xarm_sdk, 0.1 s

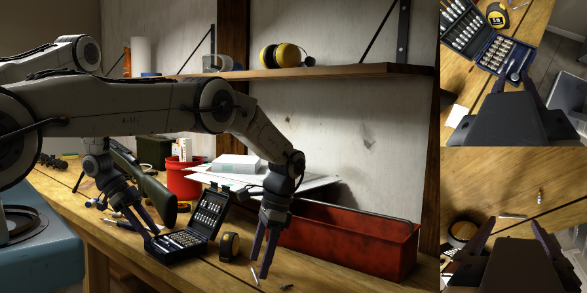R 810 -44 36, -21 12 -97, -49 -87 0, 80. L 677 235 48, 38 -56 -74, -83 -55 0, 35. Camera 260 -639 426, 59 80 -15, 81 -59 1
right.set_servo_cartesian([809.6, -43.7, 36.3, 179.8, 13.9, -29.4])
right.set_gripper_position(850)
left.set_servo_cartesian([677.4, 235.0, 48.5, -179.8, -42.7, -56.6])
left.set_gripper_position(373)

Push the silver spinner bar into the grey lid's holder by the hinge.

right.set_servo_cartesian([805.7, -41.5, 18.7, 179.9, 13.8, -29.4])
left.set_servo_cartesian([677.4, 236.3, 42.0, -179.9, -41.9, -56.8])
